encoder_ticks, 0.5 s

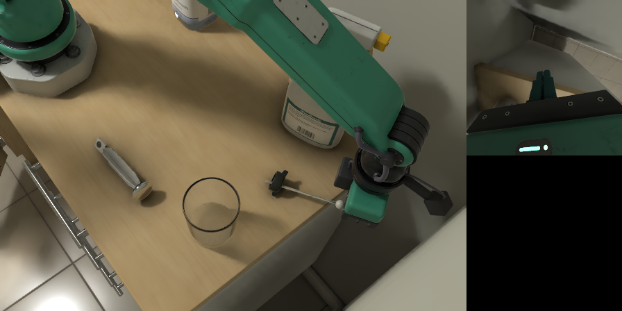R joints -22 52 70 57 -10, 548 221 26, 0 0 -100, 53 -85 0, 3. Camera 641 -111 743, -34 30 -89, 62 78 3
1798,2645,2845,2700,1935,3

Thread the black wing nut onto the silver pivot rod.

1806,2573,2987,2626,1936,0
